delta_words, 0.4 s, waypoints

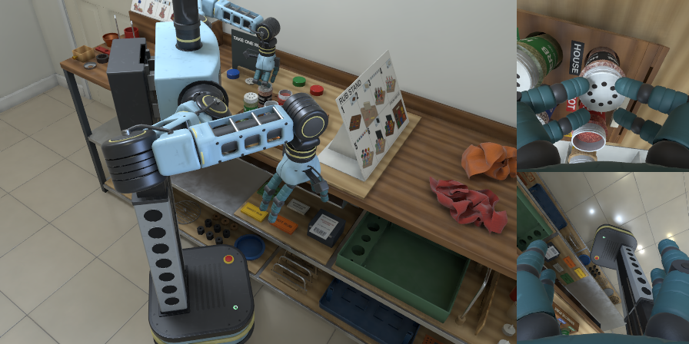R 92 652 625, 0 100 0, -88 0 -47, 112, tips 19 -66 131, 19 66 131, -19 66 131, -19 -66 131. L 46 824 1393, 0 100 1, 38 -1 92, 21, tips 19 18 109, 19 -20 109, -19 -21 109, -19 19 109. Base. Camera 966, 1 67 74, 100 -2 0

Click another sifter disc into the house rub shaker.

R right 0t500500500i500500500m500500500r500500500 L right 0 tipaway 0 close 5t500499501i500503500m500505500r500497499 B500500500
